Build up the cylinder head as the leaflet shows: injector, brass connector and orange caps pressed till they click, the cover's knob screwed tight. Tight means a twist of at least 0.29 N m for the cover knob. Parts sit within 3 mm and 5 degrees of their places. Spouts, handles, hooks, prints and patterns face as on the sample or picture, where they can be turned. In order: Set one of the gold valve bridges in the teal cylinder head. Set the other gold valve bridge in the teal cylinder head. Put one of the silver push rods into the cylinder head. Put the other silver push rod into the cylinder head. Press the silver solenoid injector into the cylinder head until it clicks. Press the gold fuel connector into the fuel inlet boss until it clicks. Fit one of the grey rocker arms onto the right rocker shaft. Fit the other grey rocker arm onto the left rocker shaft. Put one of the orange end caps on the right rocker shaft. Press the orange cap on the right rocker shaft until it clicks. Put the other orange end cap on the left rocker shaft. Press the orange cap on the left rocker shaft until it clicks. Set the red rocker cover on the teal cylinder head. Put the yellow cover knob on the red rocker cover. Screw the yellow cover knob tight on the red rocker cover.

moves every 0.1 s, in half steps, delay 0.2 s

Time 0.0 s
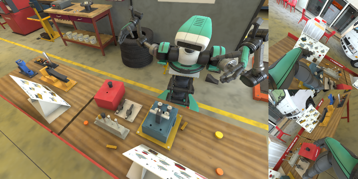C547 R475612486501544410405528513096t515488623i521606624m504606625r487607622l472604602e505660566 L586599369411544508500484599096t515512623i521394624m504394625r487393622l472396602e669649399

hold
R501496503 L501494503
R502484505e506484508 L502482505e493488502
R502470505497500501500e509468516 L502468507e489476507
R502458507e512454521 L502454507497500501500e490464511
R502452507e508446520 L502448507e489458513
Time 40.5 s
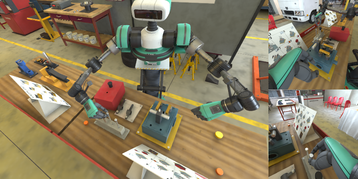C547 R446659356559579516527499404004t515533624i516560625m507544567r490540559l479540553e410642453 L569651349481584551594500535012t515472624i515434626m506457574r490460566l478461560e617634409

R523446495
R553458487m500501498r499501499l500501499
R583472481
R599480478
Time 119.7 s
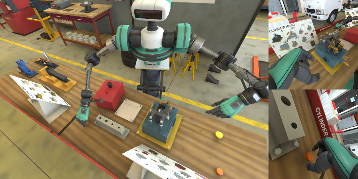C547 R393706368467595499500499400023t515520625i515573626m506543574r490540566l478539559e402643475 L588651349465584542577500564029t515484624i515423625m506456574r490460566l479461559e632633423

R502500501t501504500i500495500
Rt500502499i500496499
Rt501508498i501492498m500500498r500501498l501500499
Rt501514496i502488496m500500497r500500497l501500497
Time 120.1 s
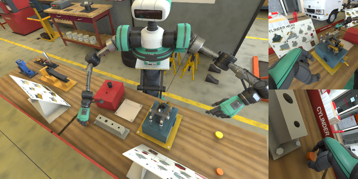C547 R394706368467594499500499400016t515525625i515568626m506543574r490540566l478539559e402643475 L588651349465584542577501564029t515484624i515423625m506456574r490460566l479461559e632633423

Rt501515496i502487496
Ri502486496m500500497r500500497
R500496500m500500497r500500497l501500498
R500482500m500500497l501501498
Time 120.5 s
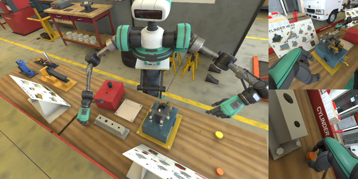C547 R394707368467595499500499400014t515527624i516567625m506544571r490540563l479539557e402643475 L588651349465584542577500564029t515484624i515423625m506456574r490460566l479461559e632633423

R500466500m500500497r500500497l500501498
R500454500m500500497l500500498
R500446500
R505440498501500498500m500500497r500501497l500501498
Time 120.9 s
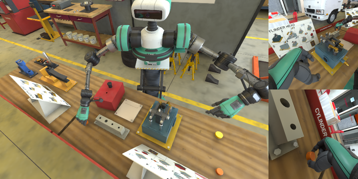C547 R394701368467594499500499400014t515527624i516567625m506544567r490540560l479540554e401641476 L588651349465584542577500564029t515484624i515423625m506456574r490460566l479461559e632633423

R512440496500502494500
R535446491499502485500
R558454485497502473500m500501498r500501499l500501499
R575460480497502467500
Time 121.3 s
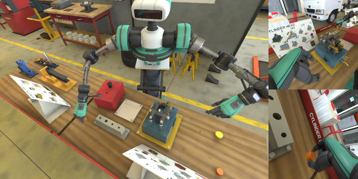C547 R396690367470595499499499400014t515527624i516567625m506544565r490541557l479541552e400638476 L588651349465584542577500564029t515484624i515423625m506456574r490460566l479461559e632633423

R579464479497504465500
R579466479497504465500i501487497r499501499l500500499e508508477
R579468479497504465500e508508477
R578466479496504464500
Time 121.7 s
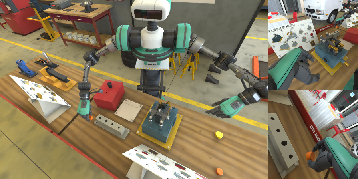C547 R412682363493600497497497400014t515527624i516567625m506545563r490541557l478542551e401639473 L588651349465584542577500564029t515484624i515423625m506456574r490460566l479461559e632633423

R579468479498502463500
R579468479498502463500
R579470479496504464500
R579470481496504464500
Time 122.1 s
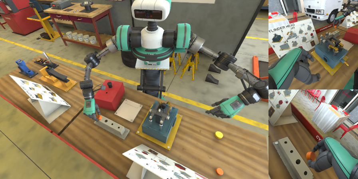C547 R430674358519598495494497400014t515527624i515567625m506545563r489542556l478542551e403642468 L588651349465584542577500564029t515484624i515423625m506456574r490460566l479461559e632633423

R579468481497504465500
R572472481496502469500
R563476484497502471500
R547482487497502478500
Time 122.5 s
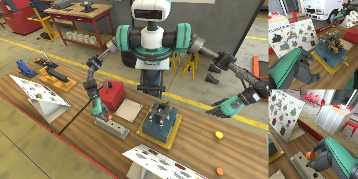C547 R448667354543590493491496401014t515527624i515567625m506545563r489542556l478542551e407646463 L588651349465584542577500564029t515484624i515423625m506456574r490460566l479461559e632633423

R532486492499502485500
R516494497
R504496499499500497500
hold
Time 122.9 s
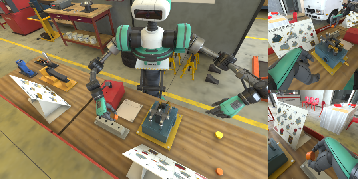C547 R458664352555583491489497401014t515527624i515567625m506545563r489542556l478542551e411649460 L588651349465584542577500564029t515484624i515423625m506456574r490460566l479461559e632633423

R500500500
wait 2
B499502497
B496508490
B492517480
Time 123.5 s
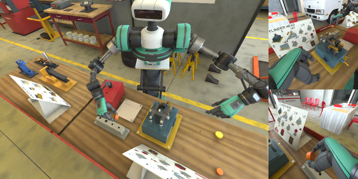C547 R458664352556582491489496401014t515527624i515567625m506545563r489542556l478542551e411650460 L588651349465584542577500564029t515484624i515423625m506456574r490460566l479461559e632633423

B489527470
L509500503 B486535461
B484540454
B482543450
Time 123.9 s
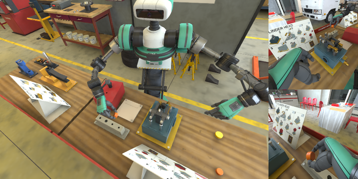C547 R457664357556582488484496401014t515527624i515567625m506545563r489542556l478542551e416650467 L586651347467584543580500560029t515484624i515423625m506456574r490460566l479461559e635633419

B482544449
B482543450
B484540453
B485535459
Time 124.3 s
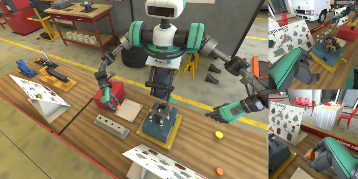C547 R459664374552582479468496405014t515527624i515567625m506545563r489542556l478542551e439650491 L586651343474584548589501546029t515484624i515423625m506456574r490460566l479461559e646633404

B488529467
B491520477
B496511487
Ri502486496r500501500
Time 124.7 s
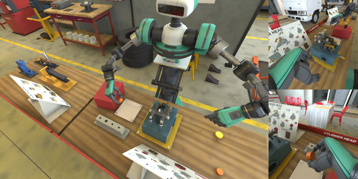C547 R463663385549583473457496410014t515527624i515567625m506545563r489542556l478542551e453650503 L585651340480584551593501536029t515484624i515423625m506456574r490460566l479461559e650633395

hold
hold
hold
hold
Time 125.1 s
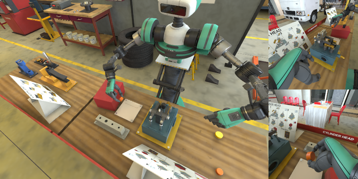C547 R462664386549582472456496410014t515527624i515567625m506545563r490543556l478542551e454650503 L583651339481584551594500535029t515484624i515423625m506456574r490460566l479461559e650633394

hold
hold
hold
R510500495498500495500
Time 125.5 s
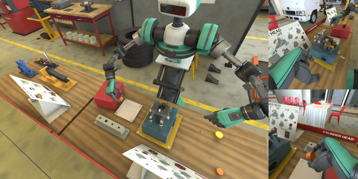C547 R463664386549583472456496410014t515527624i515567625m506545563r490543556l478542551e454650503 L584651339481584551594501535029t515484624i515423625m506456574r490460566l479461559e651633394

R524500487495500490500
R539500480491502482500
R548500472490504475500
R558502468487502472500
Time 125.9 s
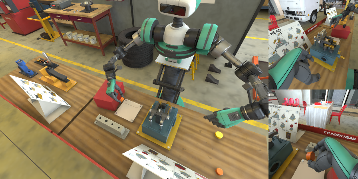C547 R466663384553579470456496410014t515527624i515567625m506545563r490543556l478542551e456652502 L584651339481584551594500535029t515484624i515423625m506456574r490460566l479461559e651633394

R563502465485502469500
R566502464485504469500
R566502464485504469500
R568502465485502469500
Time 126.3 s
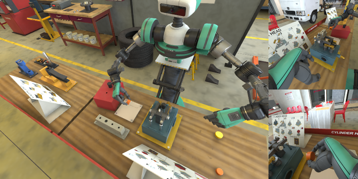C547 R479663377568563463453498412014t515527624i515567625m506545563r490543556l478542551e462659498 L584651339481584551594500535029t515484624i515423625m506456574r490460566l479461559e651633394

R568502465485502469500
R563502465487502472500
R558504468489502477500
R547502474493502485500
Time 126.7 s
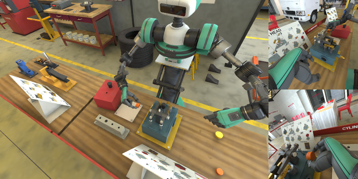C547 R493663369579542456452499412014t515527624i515567625m506545563r490543556l478542551e470667493 L584651339481584551594500535029t515484624i515423625m506456574r490460566l479461559e651633394

R534498482
R516498491
hold
R500500500
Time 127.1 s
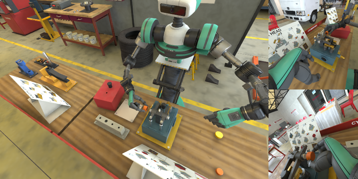C547 R503662363582533454451500413014t515527624i515567625m506545563r490543556l478542551e475669490 L584651339481584551594500535029t515484624i515423625m506456574r490460566l479461559e651633394

hold
R503500499
R510500495500502500500
R518502491500504500500
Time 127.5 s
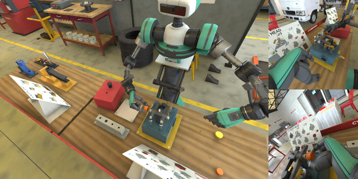C547 R503663363582533454451500413014t515527624i515567625m506545563r490543556l478542551e475669490 L584651339481584551594500535029t515484624i515423625m506456574r490460566l479461559e651633394

R520500492500504500500
R515500495
R510500495
R508500494
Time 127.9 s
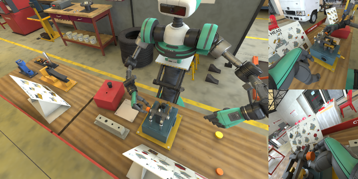C547 R506663361581533452449500414014t515527624i515567625m506545563r490543556l478542551e477670489 L584651339481584551594500535029t515484624i515423625m506456574r490460566l479461559e651633394

R508498494
R510500495
hold
hold
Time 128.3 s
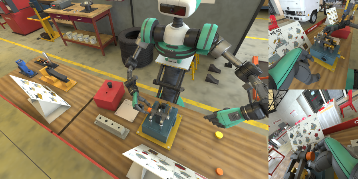C547 R508663360581533451449500414014t515527624i515567625m506545563r490543556l478542551e478671487 L584651339481584551594500535029t515484624i515423625m506456574r490460566l479461559e651633394

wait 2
Rt501506499i501493499
Rt501500500i500500501
Rt500499500i500501500
Rt500498500i500501500
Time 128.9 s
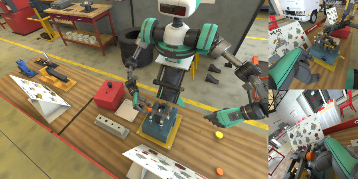C547 R508663360581533451449500414015t515526624i515568626m506545563r490543556l478542551e478671487 L584651339481584551594500535029t515484624i515423625m506456574r490460566l479461559e651633394

Rt500498500i500502499
Rt500497500i500503500
Rt500497500i500503500
Rm500500502r500499501l500499501
